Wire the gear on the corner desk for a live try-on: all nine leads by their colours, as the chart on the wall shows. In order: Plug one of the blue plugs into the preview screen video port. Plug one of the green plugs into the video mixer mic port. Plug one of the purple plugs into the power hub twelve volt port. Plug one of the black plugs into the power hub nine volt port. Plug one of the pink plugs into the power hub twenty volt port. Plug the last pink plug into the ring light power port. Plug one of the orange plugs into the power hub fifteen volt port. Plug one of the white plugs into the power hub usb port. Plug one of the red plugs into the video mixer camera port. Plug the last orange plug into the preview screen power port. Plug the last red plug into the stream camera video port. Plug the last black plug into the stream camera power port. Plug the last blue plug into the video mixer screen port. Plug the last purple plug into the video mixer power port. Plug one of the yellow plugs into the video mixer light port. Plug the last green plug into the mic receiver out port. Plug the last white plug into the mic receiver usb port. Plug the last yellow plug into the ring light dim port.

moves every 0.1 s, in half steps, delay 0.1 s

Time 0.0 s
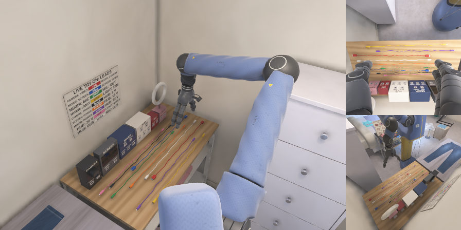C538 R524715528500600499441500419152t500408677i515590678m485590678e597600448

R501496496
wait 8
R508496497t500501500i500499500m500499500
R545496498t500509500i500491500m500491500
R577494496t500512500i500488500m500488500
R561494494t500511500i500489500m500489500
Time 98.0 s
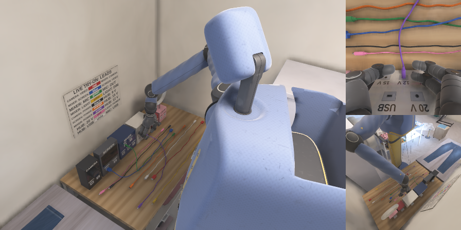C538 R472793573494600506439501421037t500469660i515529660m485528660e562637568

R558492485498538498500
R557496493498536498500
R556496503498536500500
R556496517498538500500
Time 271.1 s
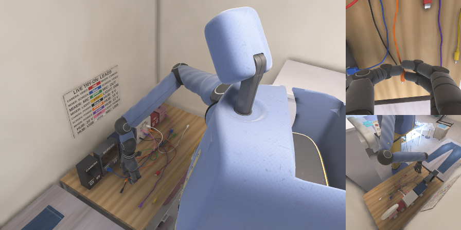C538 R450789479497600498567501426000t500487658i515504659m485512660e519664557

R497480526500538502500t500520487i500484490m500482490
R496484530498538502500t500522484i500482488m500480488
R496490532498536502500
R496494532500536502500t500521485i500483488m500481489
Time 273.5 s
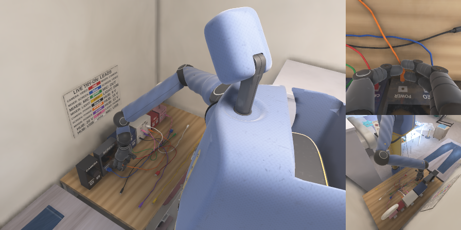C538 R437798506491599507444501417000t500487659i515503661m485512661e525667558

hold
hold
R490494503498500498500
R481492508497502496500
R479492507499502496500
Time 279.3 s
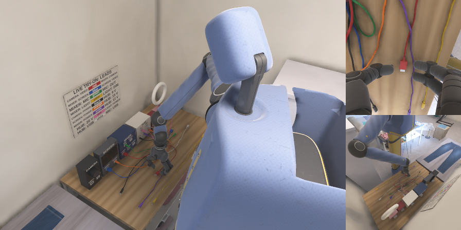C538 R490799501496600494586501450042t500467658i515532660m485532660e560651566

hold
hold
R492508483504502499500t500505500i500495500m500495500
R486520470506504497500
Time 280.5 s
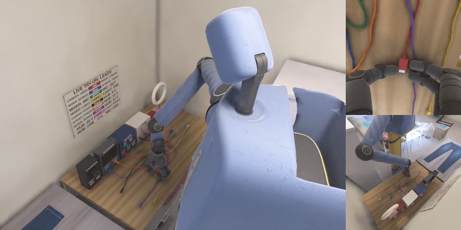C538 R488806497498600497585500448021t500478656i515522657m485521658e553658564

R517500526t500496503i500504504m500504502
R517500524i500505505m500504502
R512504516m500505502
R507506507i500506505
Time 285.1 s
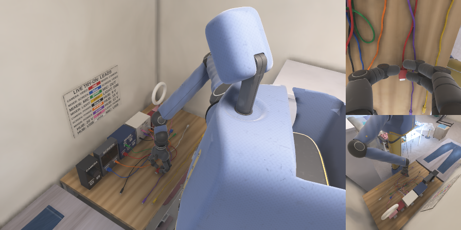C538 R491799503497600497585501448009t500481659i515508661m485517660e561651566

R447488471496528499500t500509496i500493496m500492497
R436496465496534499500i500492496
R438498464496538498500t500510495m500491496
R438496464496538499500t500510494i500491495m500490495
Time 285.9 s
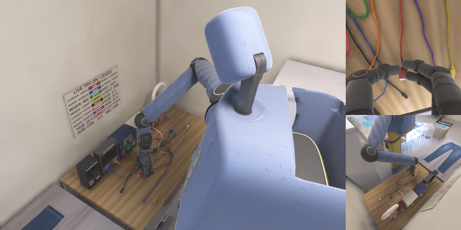C538 R467796491495600492552495415007t500482659i515506661m485517661e542660563

R440496462496536501500i500489494e457518488
R440496462496536503500t500514492i500489493m500487494e457518486
R442498462496536503500e460522485
R443498460496536503500
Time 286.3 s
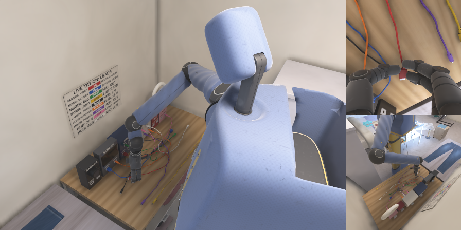C538 R454796483492599490527493404007t500482659i515506661m485517661e532665560

R441496460496538503500t500515491i500488493m500486493
R440496462496538503500
R442498462497536506500t500516490i500487492m500485492
R441498460497536506500
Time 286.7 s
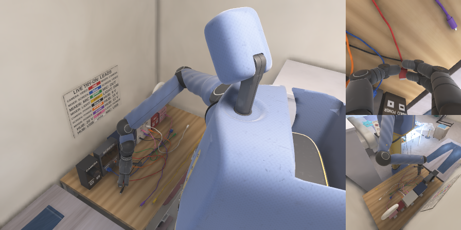C538 R441796475488599490500490401006t500482660i515505661m485517661e522670556

R442496462498536504500t500517489i500487491m500484491
R442496462498536504500
R440498462497536506500t500518489i500486491m500483491e455520474
R437500470497536506500
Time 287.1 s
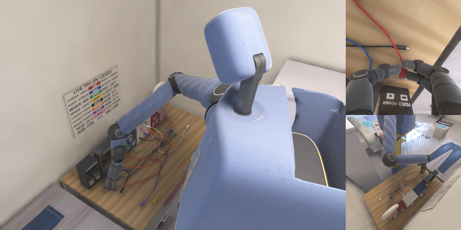C538 R428796468482598492473488404006t500482660i515505661m485517661e513676550

R438500478499534506500t500519488i500486490m500482491
R448502493499524504500
R463502503500512502500t500520487i500485490m500482490
R479502509500506502500t500519488i500486491m500483491
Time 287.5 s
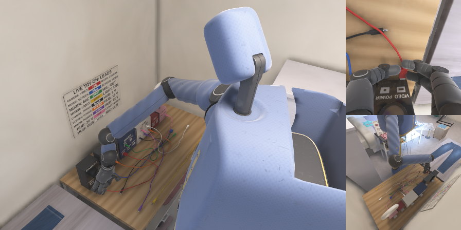C538 R415797464478597496452485413006t500482660i515505661m485517662e504681545

R489500505t500516491i500489493m500485493
R496498501t500512493i500492495m500488494
Rt500511494m500489495
hold
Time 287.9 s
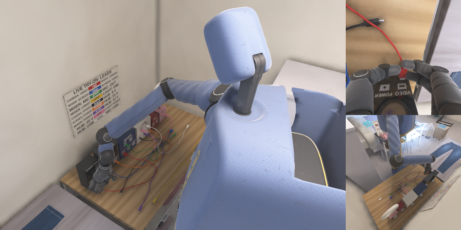C538 R411798465477597496450485415006t500482660i515505661m485517662e503681544

hold
hold
R489492505499502496500
R479486509495504491500
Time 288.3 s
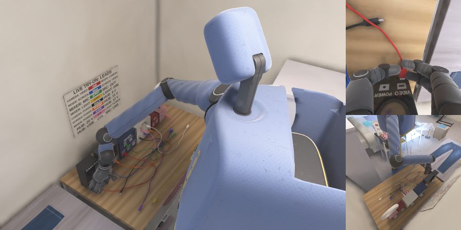C538 R411798465478597496450485415006t500482660i515505661m485517662e503681544

R477488509t500512493m500488494
R485494508m500489495
R491498505500500498500
R494498503
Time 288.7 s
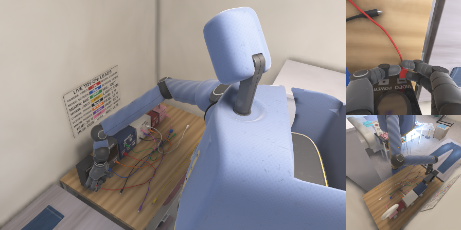C538 R407796468481598494448485416006t500482660i515505661m485517662e500680543

R496500501
R496500501
R496498501
R494498501t500513492i500490493m500488493
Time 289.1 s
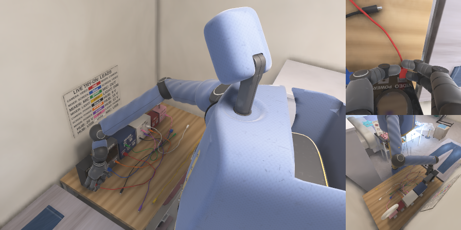C538 R406797468482598494448485416006t500482660i515505661m485517662e499680543

R492498503t500515491i500489493m500486493
R489496505t500517490i500487492m500485492
R487496506t500518488i500486490m500483491
R487496506t500520487i500485489m500482490
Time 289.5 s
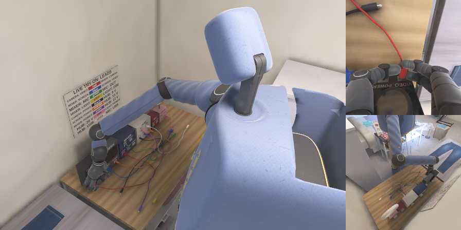C538 R405797469482598494448485416006t500482660i515505661m485517662e499680543

R485498508t500521487i500485489m500481490
R487498506
R487498504
R487498504
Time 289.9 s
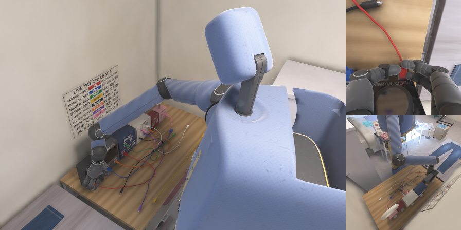C538 R404797470482598494448485416006t500483660i515504661m485517662e498680542

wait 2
R492498501t500518488i500488491m500484491
R496498499t500507495i500502496m500494495
R498498498t500494498i500516499m500506498
R501494496t500488500i500522499m500511498
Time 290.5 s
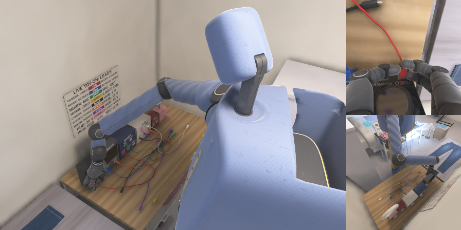C538 R404797470482598494448485416006t500483660i515505661m485517662e498680542

R511480493t500486501i500521499m500512499
R526470489500498500500t500491501i500513500m500508500e508482513
R534468486502486498500t500498499i500505500m500502500
R536474485502474498500
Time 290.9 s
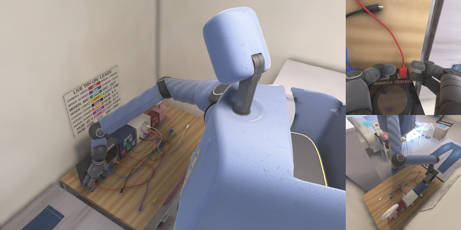C538 R406794469482598494448485416035t500470659i515527659m485528660e499678544

R532484486501468496500i500499501
R528492489501464496500
R525496493502464496500i500499500
R527496493504462497500
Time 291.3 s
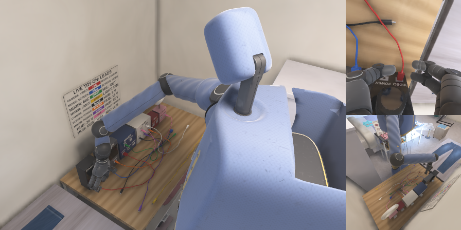C538 R413790466485598491468487406034t500471658i515528660m485528660e500675546

R527496495504462497500
R527498497502464496500
R528498500502464496500
R528496500502462498500
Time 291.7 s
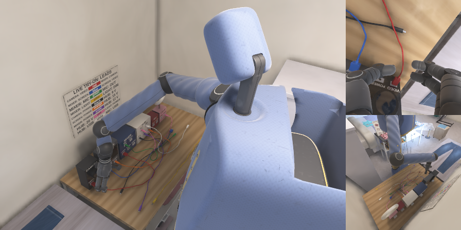C538 R418790466490599490495489401034t500471658i515527660m485527660e501673547

R526496501504464499500e501486506
R526498503504464499500e499484506
R526498503504464499500
R526498503504462499500
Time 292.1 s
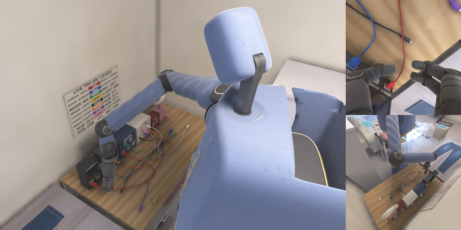C538 R424790466493599490522492403034t500471658i515527660m485527660e501671548

R526496503504462499500
R526496505504464499500
R528498506504464499500
R528500506504464499500
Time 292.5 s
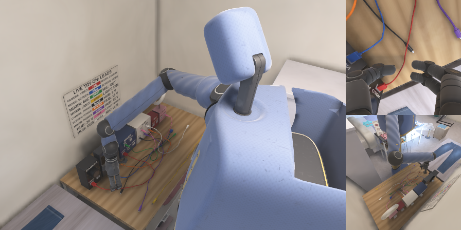C538 R430790468497600491548494412034t500471658i515527660m485527660e502669549

R528498504504462499500
R526496501504462501500
R526496501504464501500
R526498501504464501500
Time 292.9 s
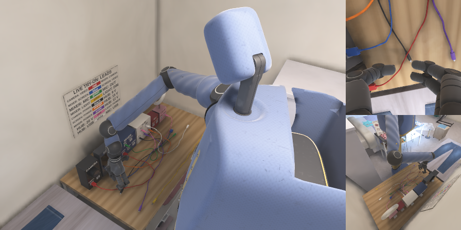C538 R435790469499600493570496429034t500471658i515527660m485527660e503667550

R522504499504464501500e501492504
R519512496504462502500
R512520498504462502500
R508524497504464501500
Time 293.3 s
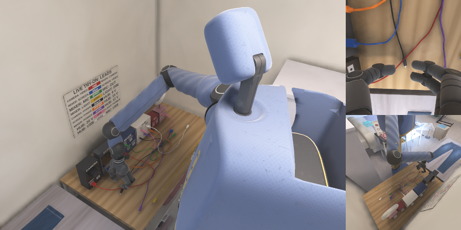C538 R440792470499600496587499451034t500471658i515527660m485527660e503666551

R504524497504472501500
R502522496502478502500
R500516498502486502500
R500510498502492502500
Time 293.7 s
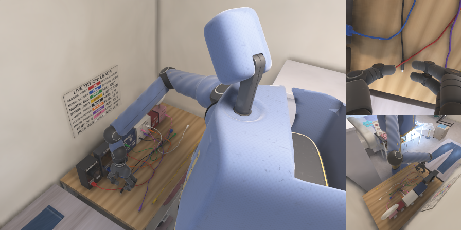C538 R441797469499600498596500472034t500471658i515527660m485527660e502668550

hold
hold
R502496498500500500500
hold
R500498498
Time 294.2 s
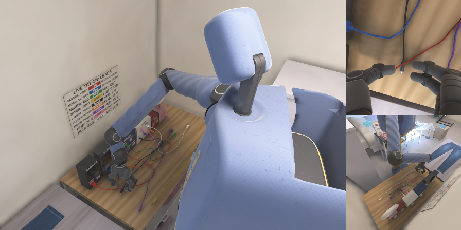C538 R441799469499600498597501475034t500471658i515527660m485527660e502669549

hold
R501498496t500504500i500496500m500496500
R498502484t500505500i500495500
R494508471500498500500m500496500
R491512464500496500500t500503500i500496500m500496500
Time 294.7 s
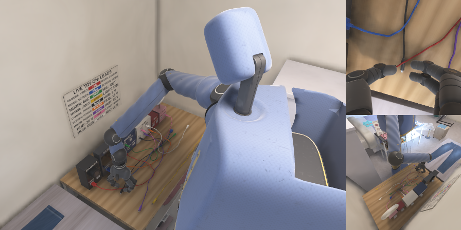C538 R440800467499600498597501475027t500475658i515524660m485524660e502670549

R491512464t500500499i500499500m500499500
R495516477t500507496i500493497m500493497
R499520490t500501500i500498500m500499500
R502520498t500508497i500492497m500493497
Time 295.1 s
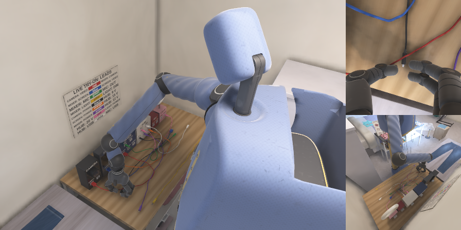C538 R438803462499600498597501477019t500479656i515519659m485520658e497673545

R502516498t500498503i500503502m500502502e498502498
R502510498e498500498
Rt500495503
R503500508
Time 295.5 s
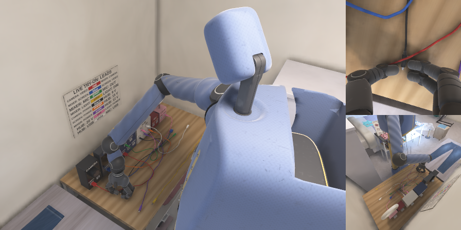C538 R439807462499600498597501477018t500479658i515519659m485520659e496675544

R508500519t500497501i500503501
R509500525
R509500525
R509500525t500499501i500502501
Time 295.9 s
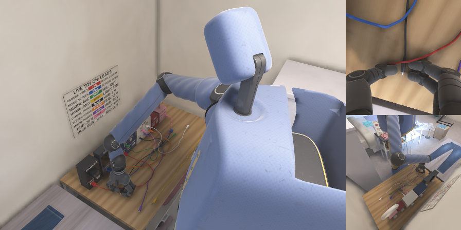C538 R440807466499600498597501477022t500476659i515521659m485521660e499674546

R509500525
R509500525i500502502
R509502523t500500501
R506504515
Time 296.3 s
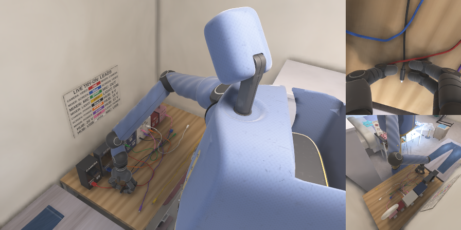C538 R441807472499600498597501477022t500476659i515521659m485521660e504672549

R505506507
Rt500500501
hold
Rt500501501
Ri500502503
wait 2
R504504502t500505500i500496501m500495500
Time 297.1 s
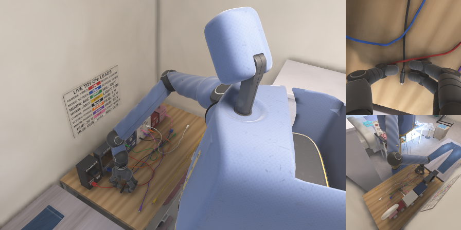C538 R441807473499600498597501477021t500477659i515521660m485521660e504672549

R503500504
Ri500495500m500495500
Rt500503500i500495500m500495500
R502500498t500503500m500495500
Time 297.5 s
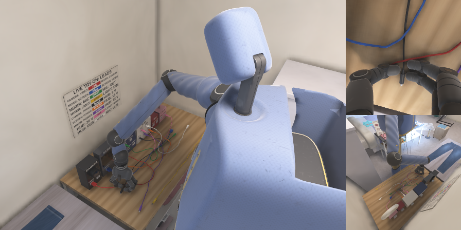C538 R442807473499600498597501477012t500482659i515517660m485516660e505671549

Rt500503500i500496501m500495500
Rt500504500i500496501m500495500
Rt500504500i500496501m500495500
Rt500504500i500495500m500500501
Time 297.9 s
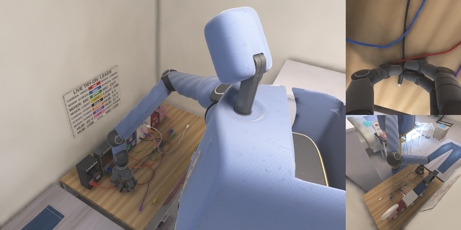C538 R442807473499600498597501477004t500485659i515512660m485511660e505671549

Rt500499500i500495500m500501500
Ri500495500
Ri500495500
Ri500495500
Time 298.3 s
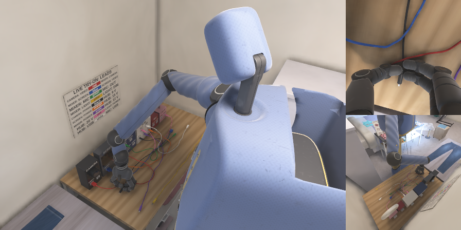C538 R442807473499600498597501477001t500485659i515507660m485511660e505671549

Rt500501500i500501500m500499500
Rt500504499i500500499m500497499
Rt500504498i500499499
hold
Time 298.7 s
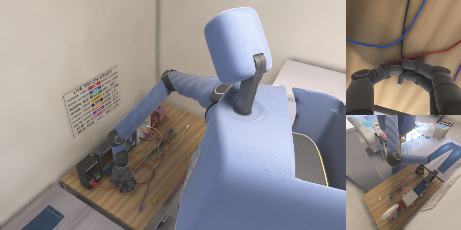C538 R442807473499600498597501477000t500486659i515506659m485511660e505671549

hold
R502494498
R502488498t500503499
R500480498
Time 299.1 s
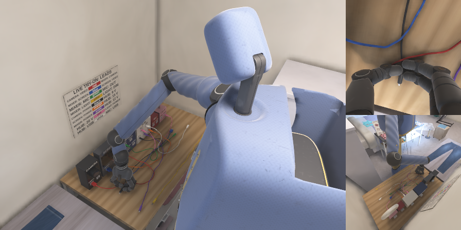C538 R442806474499600498597501477000t500487658i515506660m485510660e505671550

R501476496
R501474496t500501499i500499499
R502476498
R502484498
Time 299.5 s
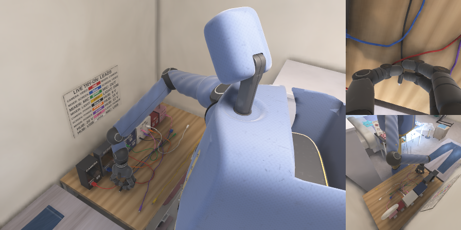C538 R442801473499600498597501477000t500487658i515506660m485510660e505669551

hold
hold
R500498498
R500496498t500503499i500498499
R500486498498512498500t500505498i500496498m500496498
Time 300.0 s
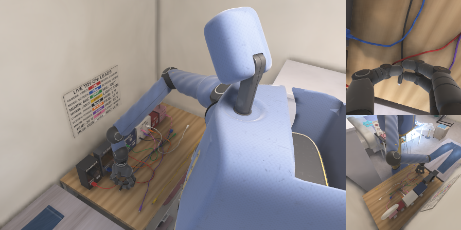C538 R442801473499600498597501477000t500487658i515506660m485510660e505669551

R500478498498524498500
R494478497496532498500t500503498
R490486497496536499500t500502499i500498499m500497499e505494505
R486494498496538499500
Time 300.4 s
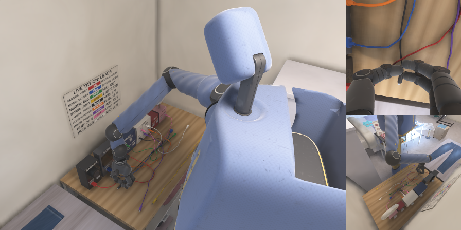C538 R441797473500600496591499459000t500487658i515506659m485510660e506668551

R484496496494538499500
R483498494494538499500t500503499
R482498496494538499500
R485498494494536499500
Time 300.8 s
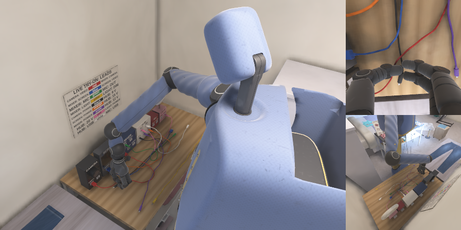C538 R437797473499600492574495433000t500487659i515506660m485510660e507669551

R482496496496536501500
R483498494496538501500
R485498494496538501500
R485498494494538501500
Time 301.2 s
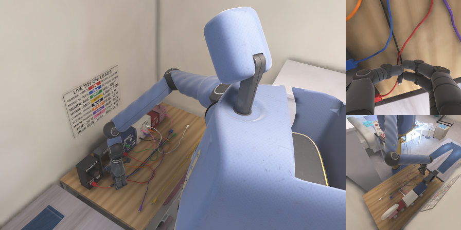C538 R433797472496599489556493417000t500487659i515506660m485510660e508670551

R485498494494536503500
R485498494496536503500e510504501
R485498494496538503500
R483496494496538503500
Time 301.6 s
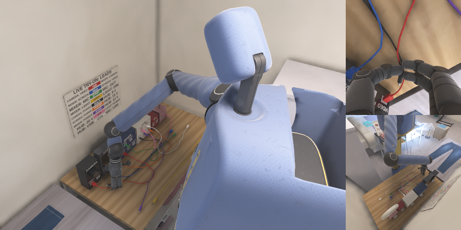C538 R429797471490599487527490404000t500488659i515506660m485510660e510672551

R485498494496536503500
R482498496496536503500
R484500498496538503500
R486500500498538504500
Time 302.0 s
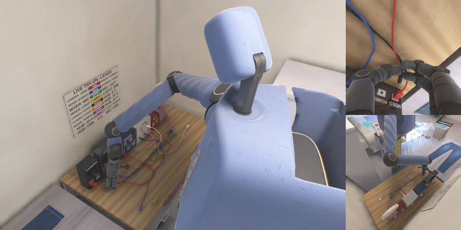C538 R425798471485598487500487401000t500488659i515506660m485510660e513675551

R486500502497536506500
R486500502497536506500
R487500506497536506500
R485500506497532506500e506504501
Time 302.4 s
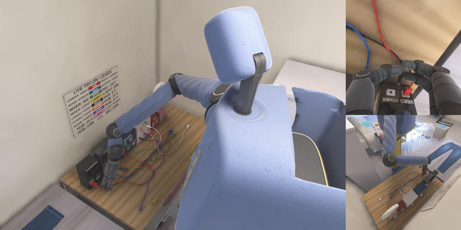C538 R422798472480597490477485404000t500488659i515505660m485510660e514677551

R487502506499526504500i500498499
R489500505500518502500
R494500501500510502500
R498498500
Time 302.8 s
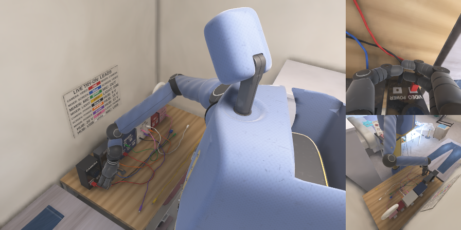C538 R419799474476597493461484409000t500488659i515505659m485510660e515678550

hold
hold
hold
R500498498500502500500
hold
